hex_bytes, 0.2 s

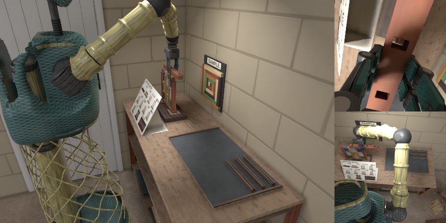R 29 474 1596, 0 100 0, 94 0 33, 36. Base. Camera 1670, -1 44 90, 100 2 0

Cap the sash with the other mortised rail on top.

A6984E810800800800FFF800800800
